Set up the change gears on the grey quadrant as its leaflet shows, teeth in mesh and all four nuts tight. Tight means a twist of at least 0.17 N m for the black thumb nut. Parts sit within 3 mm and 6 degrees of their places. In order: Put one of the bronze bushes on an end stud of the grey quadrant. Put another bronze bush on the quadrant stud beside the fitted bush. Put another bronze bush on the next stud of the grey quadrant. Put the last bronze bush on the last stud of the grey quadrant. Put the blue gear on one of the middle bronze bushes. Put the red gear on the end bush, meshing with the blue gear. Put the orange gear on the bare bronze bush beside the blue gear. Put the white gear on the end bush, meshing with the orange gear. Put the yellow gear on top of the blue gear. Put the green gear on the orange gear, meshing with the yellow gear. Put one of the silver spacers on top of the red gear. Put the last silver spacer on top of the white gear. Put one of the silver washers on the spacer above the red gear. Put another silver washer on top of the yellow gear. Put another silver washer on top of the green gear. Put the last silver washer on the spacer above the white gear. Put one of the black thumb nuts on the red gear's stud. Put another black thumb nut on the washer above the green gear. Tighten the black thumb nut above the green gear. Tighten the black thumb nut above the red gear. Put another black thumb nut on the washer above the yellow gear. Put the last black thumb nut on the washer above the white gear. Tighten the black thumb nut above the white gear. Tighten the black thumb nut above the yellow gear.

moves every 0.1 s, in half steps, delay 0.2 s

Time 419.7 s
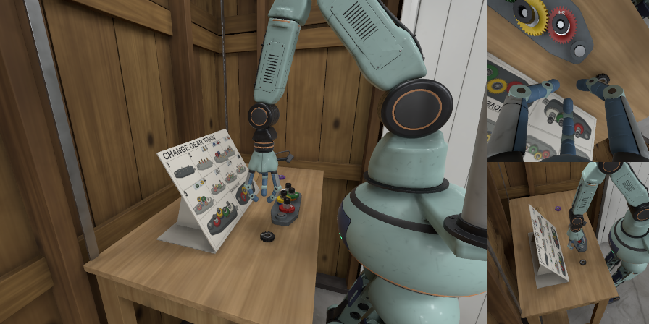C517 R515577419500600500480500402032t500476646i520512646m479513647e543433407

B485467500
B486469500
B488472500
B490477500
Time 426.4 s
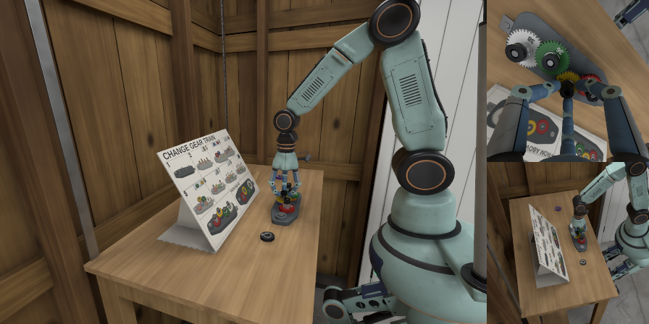C517 R533583438500600500481500402027t500479646i518511646m481511647e589461410

Rt500499500i496498500m505497500
Ri496497500m501500499
Rt500506498i496497498m506497497
Rt500511497i491495495m511494494
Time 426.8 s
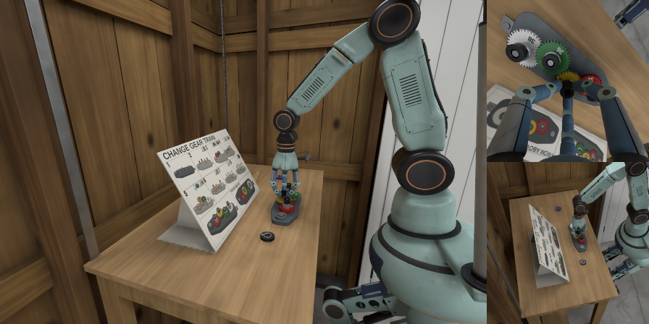C517 R533583438500600500481500402021t500480647i515508647m485509648e590461410

Ri491495494
Rt500509496
Ri491495495
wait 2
R497500499497544499500
R497500499497588499500
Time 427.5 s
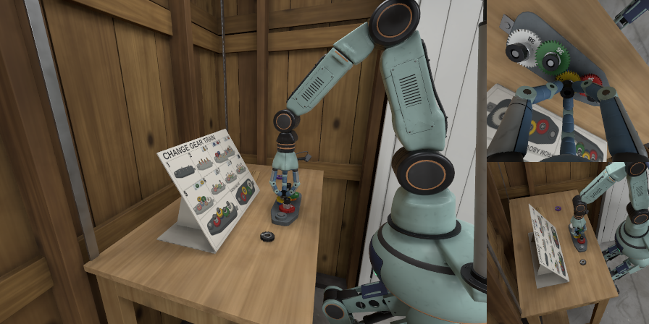C517 R533583438500600500481500402018t500483647i514508646m485509647e589461410

R497500499500604500500t500509496i490495495m511493494
R500500500500606500500t500510496i488495494m512493494
R500500500500606500500t500511495i487494493m513492493
R500502500500606500500t500512495i486494493m514491492
